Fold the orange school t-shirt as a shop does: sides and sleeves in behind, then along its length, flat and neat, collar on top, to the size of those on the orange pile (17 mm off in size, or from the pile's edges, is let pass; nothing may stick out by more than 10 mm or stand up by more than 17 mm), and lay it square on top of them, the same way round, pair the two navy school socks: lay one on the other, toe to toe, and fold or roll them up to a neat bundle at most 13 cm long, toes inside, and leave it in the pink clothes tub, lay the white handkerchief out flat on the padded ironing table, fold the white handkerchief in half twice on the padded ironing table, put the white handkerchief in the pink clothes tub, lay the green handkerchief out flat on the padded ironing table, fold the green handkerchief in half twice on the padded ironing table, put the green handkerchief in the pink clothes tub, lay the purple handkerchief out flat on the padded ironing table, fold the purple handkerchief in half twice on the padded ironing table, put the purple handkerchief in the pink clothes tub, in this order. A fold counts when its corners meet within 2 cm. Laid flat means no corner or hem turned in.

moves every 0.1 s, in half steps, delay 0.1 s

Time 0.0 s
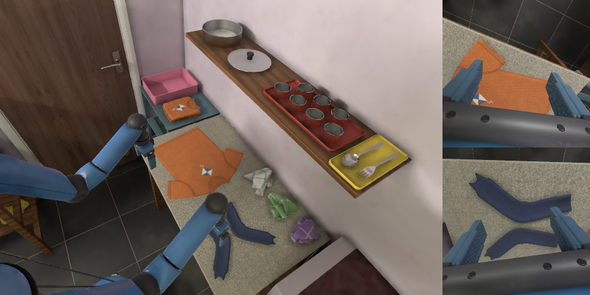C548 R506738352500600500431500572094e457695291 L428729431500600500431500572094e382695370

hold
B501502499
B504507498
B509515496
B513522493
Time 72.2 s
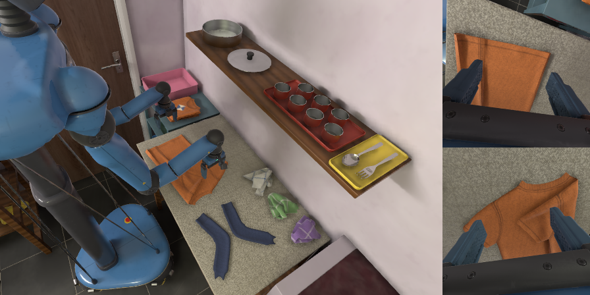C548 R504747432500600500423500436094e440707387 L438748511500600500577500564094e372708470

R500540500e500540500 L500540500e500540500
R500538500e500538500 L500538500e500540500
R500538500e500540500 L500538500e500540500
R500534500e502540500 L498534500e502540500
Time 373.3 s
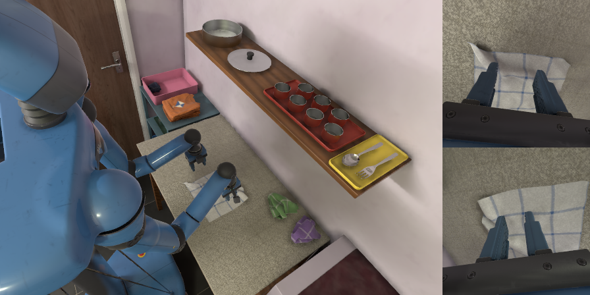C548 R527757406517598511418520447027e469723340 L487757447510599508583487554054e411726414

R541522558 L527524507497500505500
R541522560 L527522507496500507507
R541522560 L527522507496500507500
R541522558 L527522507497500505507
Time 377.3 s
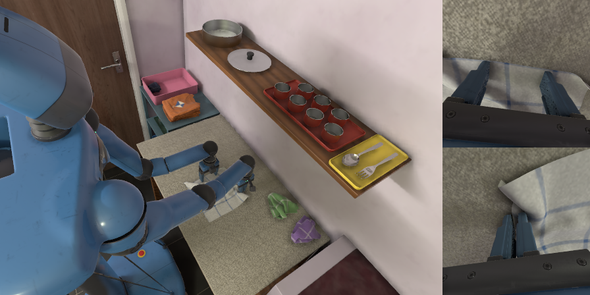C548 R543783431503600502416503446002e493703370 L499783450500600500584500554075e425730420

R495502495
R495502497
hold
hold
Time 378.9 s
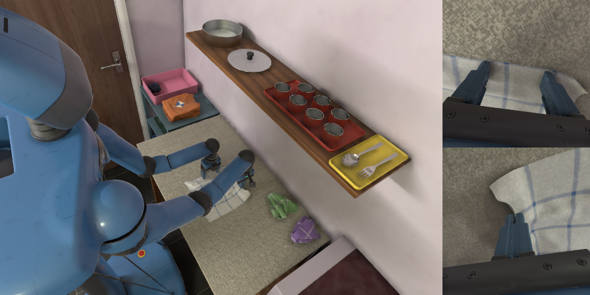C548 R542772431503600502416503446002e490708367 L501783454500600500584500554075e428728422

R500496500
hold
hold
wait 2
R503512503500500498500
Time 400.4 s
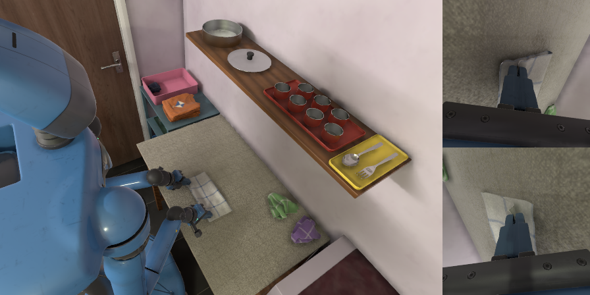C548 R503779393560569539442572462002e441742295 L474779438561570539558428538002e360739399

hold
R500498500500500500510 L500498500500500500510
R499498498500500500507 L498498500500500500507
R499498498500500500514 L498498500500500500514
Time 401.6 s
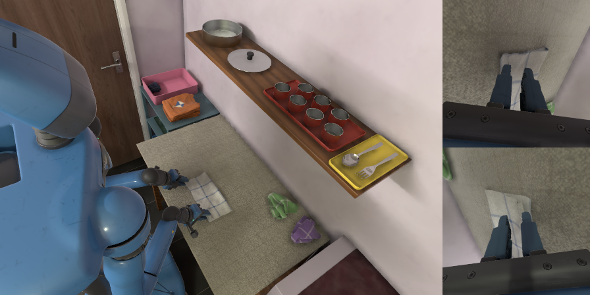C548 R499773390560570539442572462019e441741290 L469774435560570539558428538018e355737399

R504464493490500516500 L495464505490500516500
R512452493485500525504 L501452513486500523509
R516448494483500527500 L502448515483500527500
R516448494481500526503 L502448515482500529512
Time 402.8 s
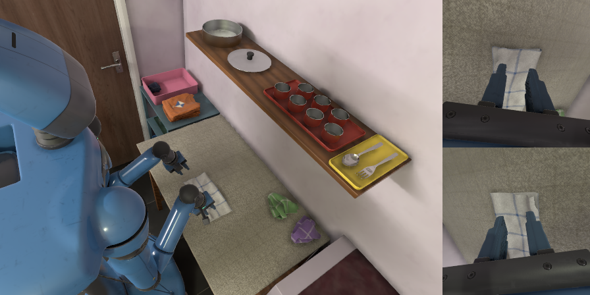C548 R502755386535591523424542451030e449745315 L469755439536590523576457549030e384744403

R512544511487500517485 L514542503489500518485
R513550514487500519500 L517548504486500521500
R511548513489500520479 L517548504486500521479
R512546511489500520500 L516546504487500519500
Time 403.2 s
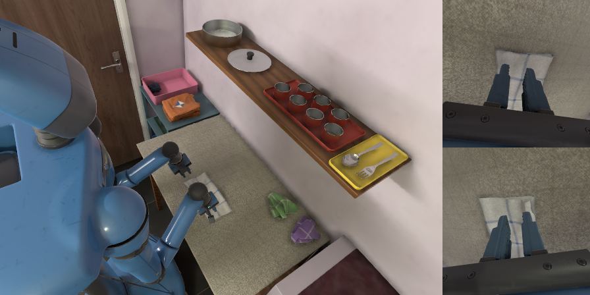C548 R505764389524596515419528448014e452744319 L472764440524596515581472552015e390745405

R510544511487500519493 L516544502487500519492
R510544511487500519500 L516546502489500520500
R510544511489500518500 L514544501489500518500
R501534502493500513500 L504532499491500512500
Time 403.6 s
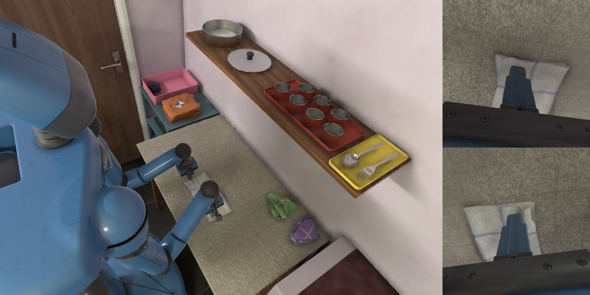C548 R507774391509599505416510446000e457743327 L475775440509599506584489554000e400744409

R493520496497500505500 L495520497
R490516491500500502500 L487516493500500502500
R488516491500500502500 L485516492500500502500
R490516491498500501500 L489516493500500502500
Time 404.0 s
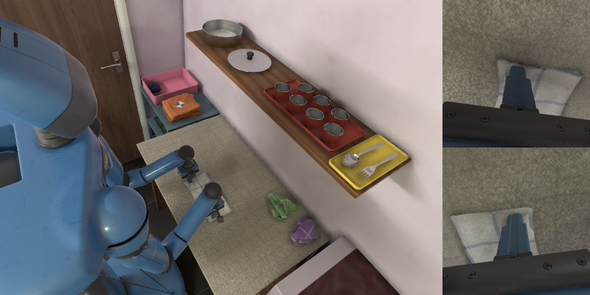C548 R506780390504600503416505446000e458743327 L474781439504600502584495554000e400744409

R493514494498500501500 L491516496500500502500
R497510497500500502500
L498502500
hold
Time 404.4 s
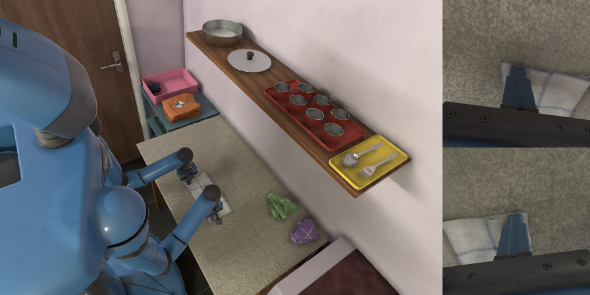C548 R505782389503600502416503446000e457743326 L473782439503600502584496554000e399744409

R498496500500500500510 L498498500500500500510
R500480500501500496507 L500484500500500498507
R504468501503500495500 L504470501503500495500
R502476500503500497500 L504474501
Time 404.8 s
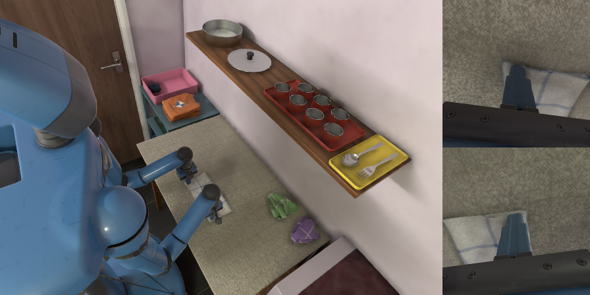C548 R505779390505600503416506446010e457743326 L473779439505600503584494554004e399744408

L500490500500500498500
hold
hold
hold
hold
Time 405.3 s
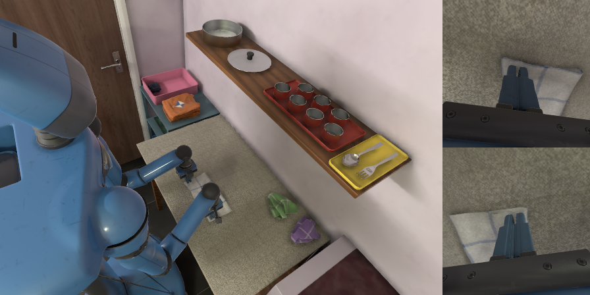C548 R505778390505600503416506446004e457743326 L473778439506600503584493554004e399744408

R500494500 L500496500
R500482500e500484500 L500482500e500484500
R500466500e498466500 L500466500e500466500
R500454500e500458500 L500454500e502458500
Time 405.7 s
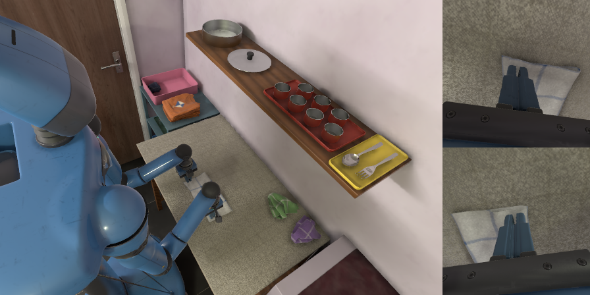C548 R505775390505600503416506446004e457742326 L473775439506600503584493554004e399743409

R500450500e501460502 L498450500e502460500
R500454500e500460500 L500456500e502460500
R500460500e498460500 L500460500e500460500
R500462500e498460500 L500460500e500460500
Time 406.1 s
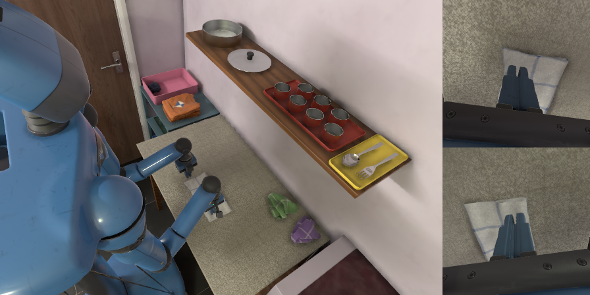C548 R505763390505600503416506446004e457730326 L473764439506600503584493554004e399731409

R500468500e499460498 L500468500e498460500
R500482500e497470495 L500482500e496470499
hold
hold
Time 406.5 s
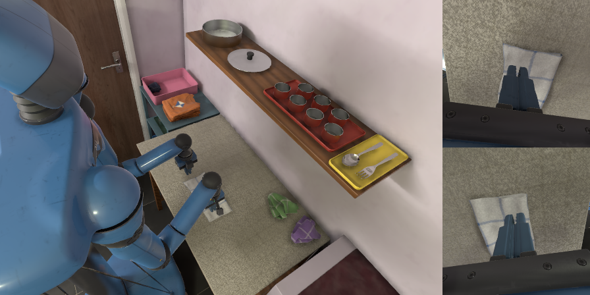C548 R505759390505600503416506446004e457725326 L473759439506600503584493554004e399725409

hold
hold
R493500519500514500504 L491498520500488498504
R484502537502528500506 L483498541499474496506
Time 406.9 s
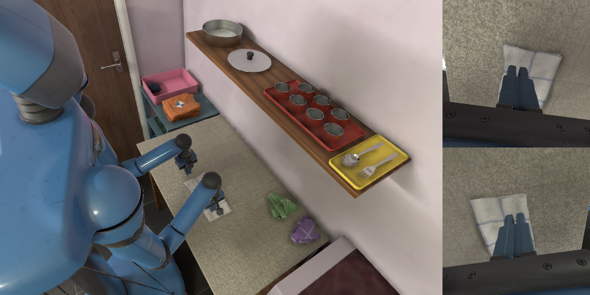C548 R505759390505600503415506447004e457725326 L473759439506600504583493555004e399725408

R482502545502534500500 L481498549500470494500
R484502546500534502508 L481496549500470494500
R485502544501534502500 L482496547499470496500
R485502542501534502503 L482496545499470496505
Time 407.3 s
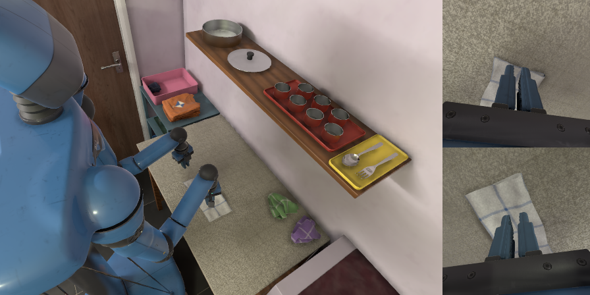C548 R501760400505600502405506471012e459723332 L469759450510599504568490573010e398725409

R483502541501534502500 L482496545501470494500
R483502541501532502500 L482496547501470494500
R483502541501532502500 L479498548501470494500
R483502543501534502505 L479498548499472496505
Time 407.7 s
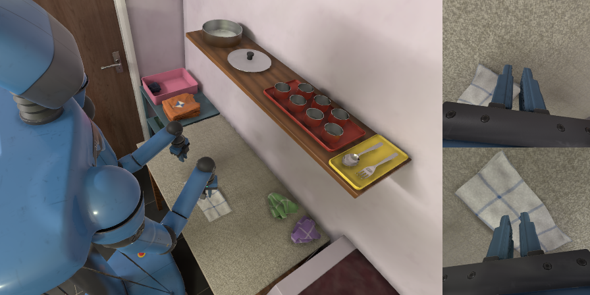C548 R498761409504600502400504496015e460722338 L465758461513599507549488586015e397725410

R485502544501534502500 L482496547499472496500
R485504544502532500500 L482496545500470494500
R481510541500532500500 L482498539500470494500
R478512538500534502503 L482496531497470495505
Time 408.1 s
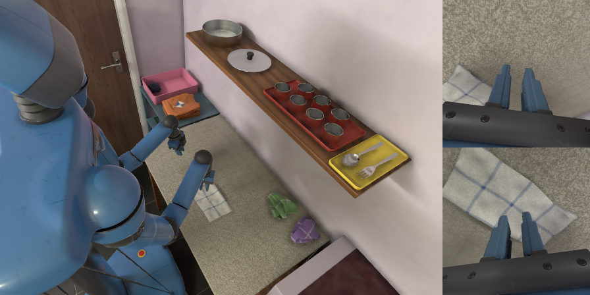C548 R494762419504600501403503522020e461719345 L460758471515598509527487595020e398725412

R478514538500534502500 L481494526497472495500
R478516540500532500500 L481496528498472493500
R478516540500532500500 L482496529498470493500
R478516538500534500504 L483496527497470495505
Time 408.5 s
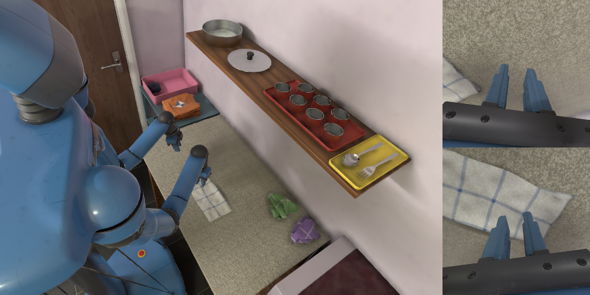C548 R489765428503600499412503547023e461716352 L456757477518598510505489599025e397725413

R480514538500534500500 L483496527497472495500
R478514538500534502500 L482496529498472493500
R478514540500532502500 L482494529498472493500
R478514540500532500503 L481494528496470493505
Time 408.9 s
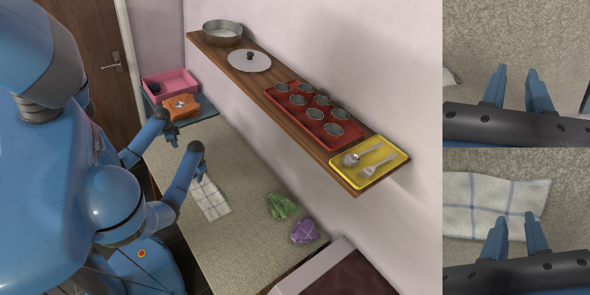C548 R484769436502600498427503568027e461712360 L452756484520597512482491598030e397725415

R478514538500534500500 L481496526496470493500
R479514536500532500500 L483496525497474495500
R488508522502518500500 L490498516499484498500
R496502507
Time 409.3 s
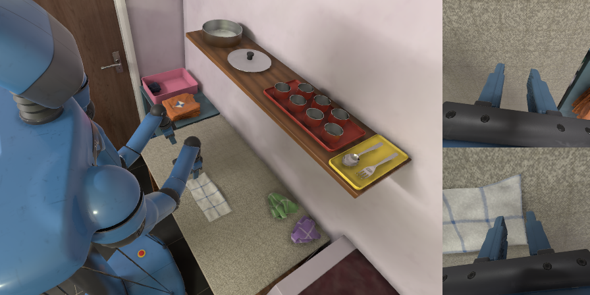C548 R480772445502600497445504584030e461707368 L449755489522597514462496592035e397725416

R500500498500500500500
L500498498
hold
R500502500
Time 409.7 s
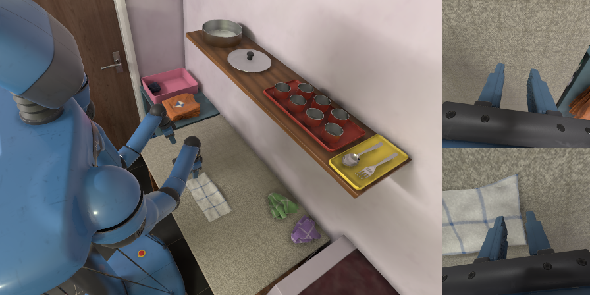C548 R480772445502600497446503584030e461706369 L448755490522597514461496592035e397725417

R500514500
R500524498
R500530498
R500530498
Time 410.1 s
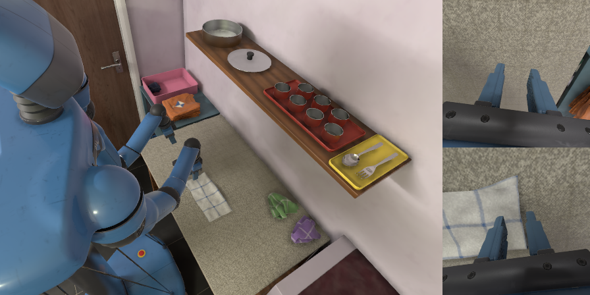C548 R480776445502600497446504584030e461706369 L448755490522597514461496592035e397725417

R500522498
R500516500
R500514500
R500512500500500500497
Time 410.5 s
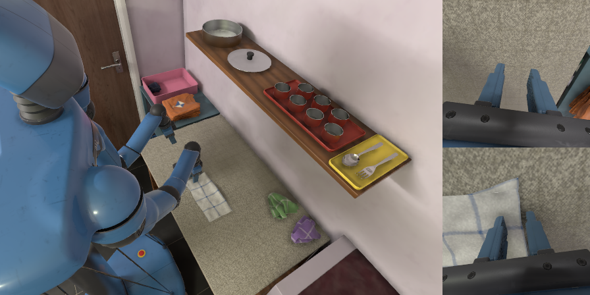C548 R480781444502600497446503584030e461705370 L448755490522597514461496592035e397725417

R502506499
R503502497
R503502497500500500492
R501500496500500500490
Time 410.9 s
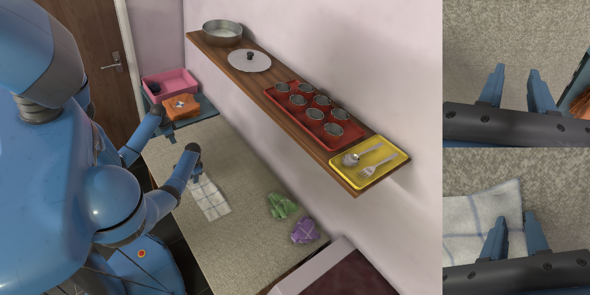C548 R480783444502600497446504584023e461705370 L448755490522597514461496592035e397725417

R501500496
R503500495500500500496
R503500495
R503500497500500500496
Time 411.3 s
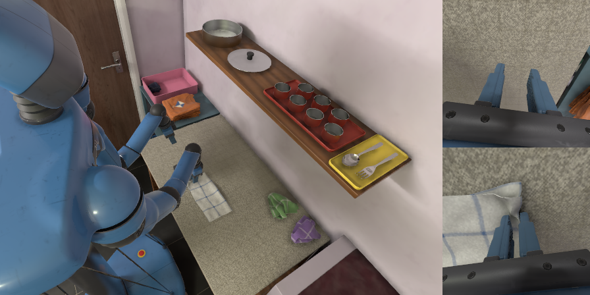C548 R481783443502600497446503584014e461706369 L448755490522597514461496592035e397725417

R503502497
R501502494500500500497
R501500494
R503502495
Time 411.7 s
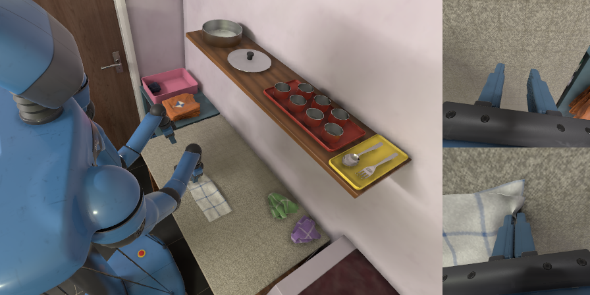C548 R481783442502600497446503584006e462706368 L448755490522597514461496592035e397725417

R503502495
R503502495
hold
hold
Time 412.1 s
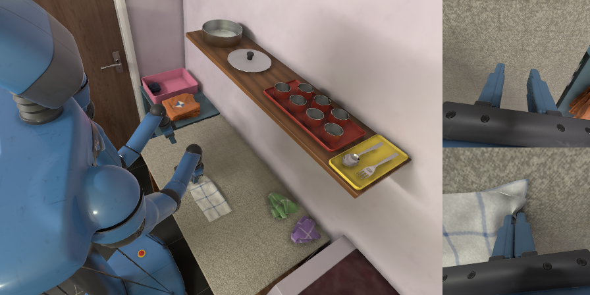C548 R482783442502600497446503584006e462707368 L448755490522597514461496592035e397725417

hold
R501486494503500503500
R502472492509500506500
R504466493511500507495
R504464493511500507500
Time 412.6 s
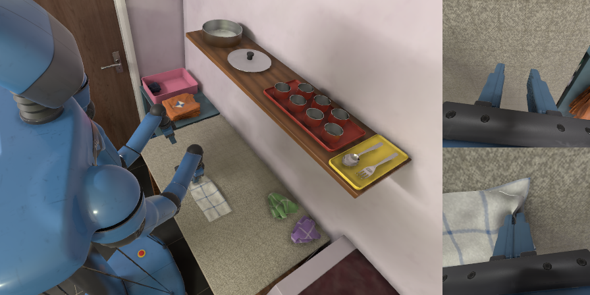C548 R482780441499600500446499584004e462710364 L448755490522597514461496592035e397725417

R507466489511500507500
R510470484511500507500
R513470481509500506500
R514470479509500506500
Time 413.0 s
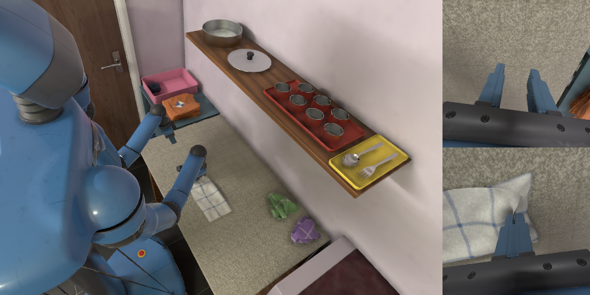C548 R484772438494599509446489583002e462714357 L448755490522597514461496592035e397725417

R511472480511500507500
R511474482509500506500
R507484487505500503500
R503494497
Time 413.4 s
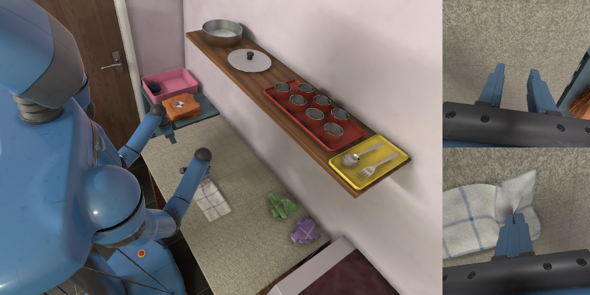C548 R486766434489598516447481582002e463717351 L448755490522597514461496592035e397725417

hold
hold
hold
hold
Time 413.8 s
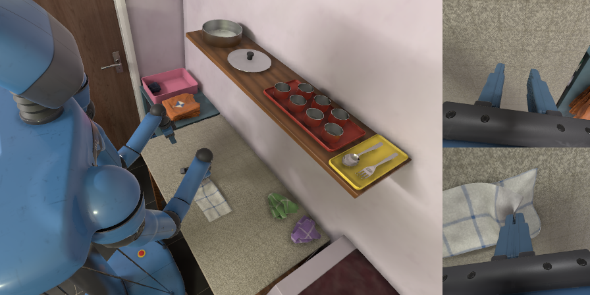C548 R487765434489598517447480582002e463717350 L448755490522597514461496592035e397725417

R491520512493500496500
R483538525487500493500
R480544532486500490500
R480542530486500490500
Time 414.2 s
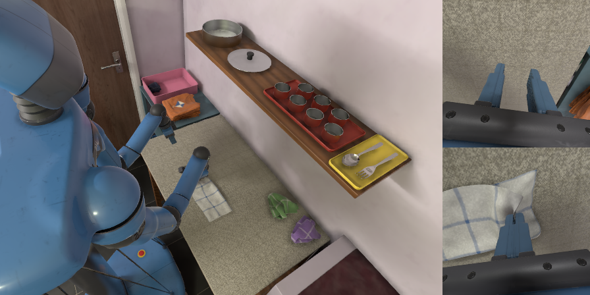C548 R485771437492599510446487583002e463715354 L448755489521597514461495592035e397725417

R487534519490500491500
R493526511491500494500
R494522507493502496500
R495520505495500497513
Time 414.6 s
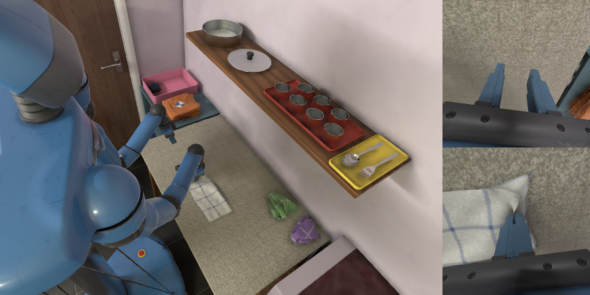C548 R482778441498600502446498584002e462710363 L448755490522597514461496592035e397725417

R495514505497500497500
R494504507499500498528
R497500505
R497498503500500500540
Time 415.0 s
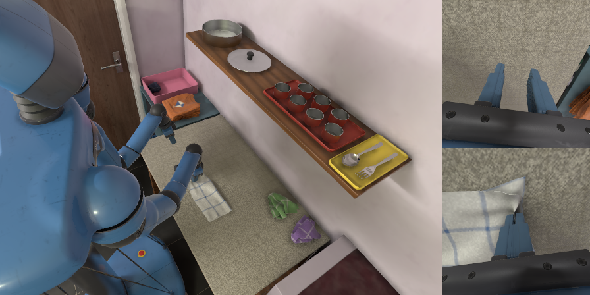C548 R481781443500600499446501584016e461708367 L448755490522597514461496592035e397725417

R500494502
R500490500500500500524
R502488499
R503486497
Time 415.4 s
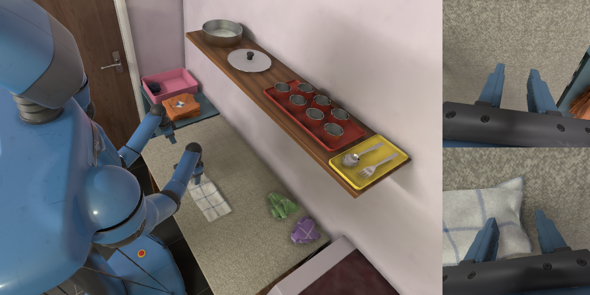C548 R481779443500600499446501584054e461708367 L448755490522597514461496592035e397725417

R503472497
R501460496
R500472498
hold
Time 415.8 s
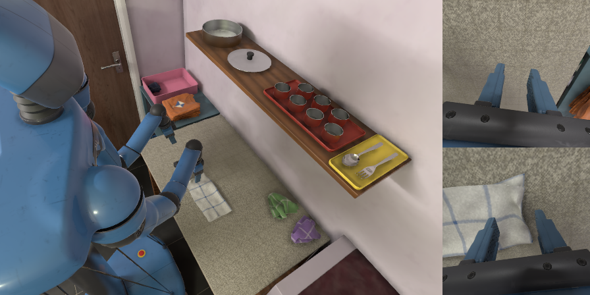C548 R481773442500600499446501584054e461709365 L448755490522597514461496592035e397725417

hold
hold
R502512500
R504526499500500500497
R506530500498500500500
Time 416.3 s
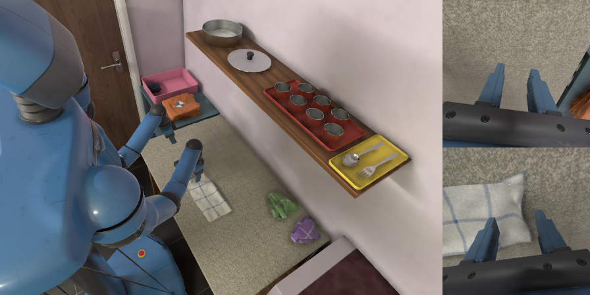C548 R481774442500600499446501584054e461709366 L448755490522597514461496592035e397725417

R504528501
R502524500
R500518500
R500514500
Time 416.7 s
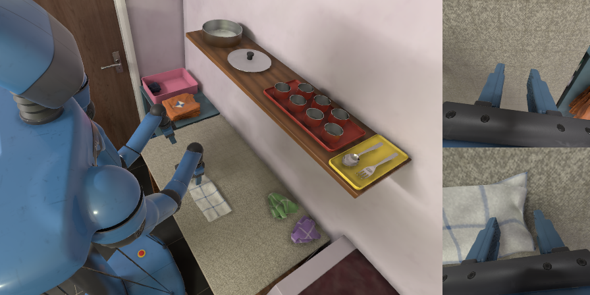C548 R482781442501600498446502584051e462707367 L448755490522597514461496592035e397725417

R500512500500500500496
R500508498
R503502497500500498495
R503500495
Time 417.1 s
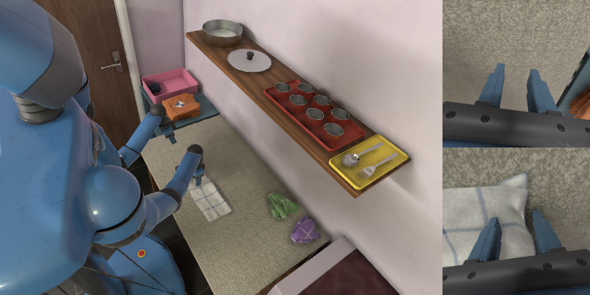C548 R482783442500600498446502584047e462707368 L448755490522597514461496592035e397725417

R503500495500500500494
R503500495
R501500494500500500495
R501500494
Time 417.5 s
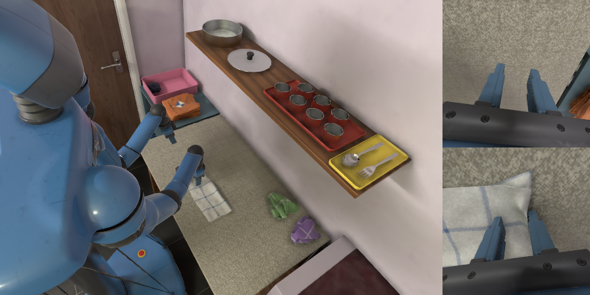C548 R483783441501600498446502584036e462707367 L448755490522597514461496592035e397725417

R503500495500500500495
R503500495
R503500495500500500495
R503500495
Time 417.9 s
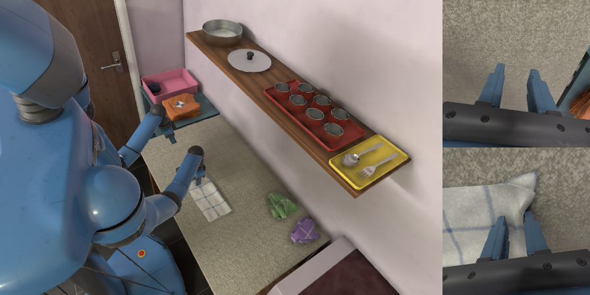C548 R484783440501600498446502584026e462708366 L448755490522597514461496592035e397725417

R503500497500500500495
R503500497
R503500495500500500495
R503500495
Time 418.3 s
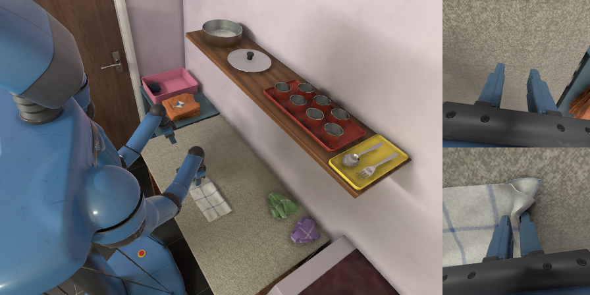C548 R484783439501600498446502584016e462709365 L448755490522597514461496592035e397725417

R503502497500500500496
R503500495
R502500492
R501502494
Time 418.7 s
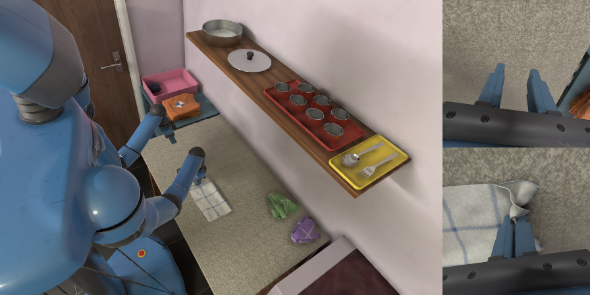C548 R485783438501600498446502584007e463710364 L448755490522597514461496592035e397725417

R503502497
R503500497
hold
hold
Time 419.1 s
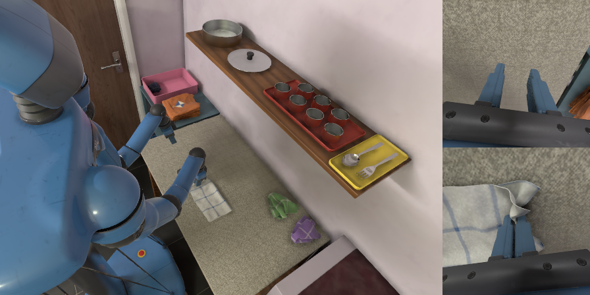C548 R486783437501600498446502584007e463710363 L448755490522597514461496592035e397725417

hold
R501488496503500503500
R501478494509500506500
R503472495511500507495
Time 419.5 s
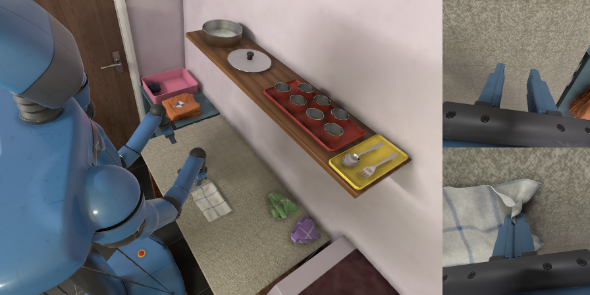C548 R486781437500600500446500584005e463711362 L448755490522597514461496592035e397725417

R506472493509500506500
R509470488511500507500
R511468480515500508500
R514466477516500510500
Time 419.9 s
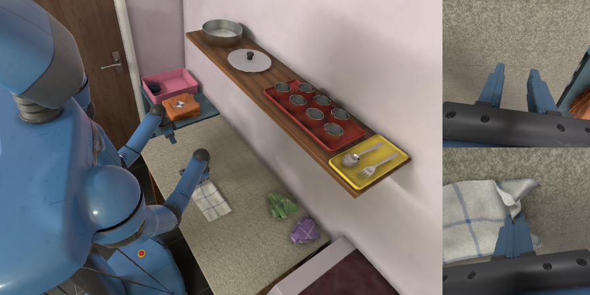C548 R487774435494599509446489584003e463714356 L448755490522597514461496592035e397725417

R517466475514500510500
R520472470516500510500
R523478465517500513500
R524482461519500513500
